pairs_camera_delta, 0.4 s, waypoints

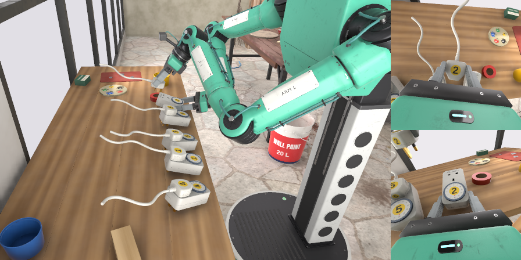R -69 -108 1226, -99 12 12, 4 -51 86, 59. L -140 -186 1081, -67 62 41, 5 -52 86, 49. Base. Camera 572, 5 -85 -52

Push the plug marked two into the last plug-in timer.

R: position x=+0 y=+0 z=-1 rotation rx=+0.1 ry=+0.0 rz=-0.1 grip=-10 | L: position x=+31 y=-16 z=+87 rotation rx=+0.2 ry=-0.1 rz=+0.2 grip=-10 | base forward=+0 left=+0 turn_left=+0.0
